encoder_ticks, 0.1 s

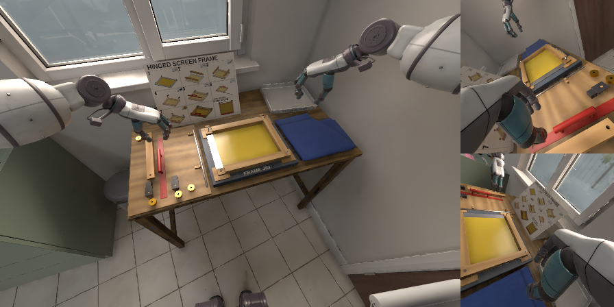R joints 114 70 -97 95 107 -51 -30, 728 -400 224, -1 0 -100, 68 74 -1, 50, tips 22 23 153, 30 93 155, 6 93 154. L joints 101 57 -94 95 113 -52 -55, 699 228 110, 0 -1 -100, -17 98 -1, 43, tips 21 -26 153, 30 -89 154, 6 -90 154. Torso joints 485. Base. Head -8 54. Camera 185 -10 640, 59 -8 -80, -13 -99 0
3339,2848,945,3129,3269,1466,1711,50,22,23,153,30,93,155,6,93,154,3198,2693,980,3128,3337,1462,1427,43,21,-26,153,30,-89,154,6,-90,154,485,0,0,2048,1960,2658

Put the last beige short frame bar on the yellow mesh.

3338,2847,945,3128,3270,1467,1710,50,22,23,153,30,93,155,6,94,154,3180,2722,986,3103,3356,1449,1370,43,21,-26,153,30,-90,154,6,-90,154,486,0,0,2048,1961,2658
